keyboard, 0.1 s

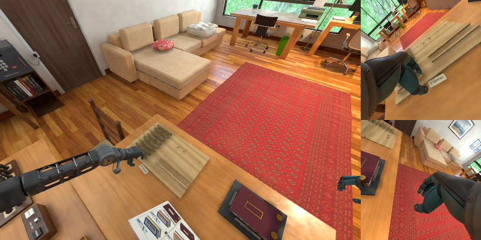R 664 592 137, 1 100 0, -40 1 92, 33, tips 15 23 124, 24 71 125, 6 71 125, -10 40 66. L -244 740 340, -1 100 0, -71 -1 -70, 27, tips 15 -18 124, 15 -76 125, 6 -44 75, -10 -40 66. Base. Camera 818, 0 75 66, 100 0 0

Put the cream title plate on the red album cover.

L> d2 f3 s1 x1 index 0 2 0
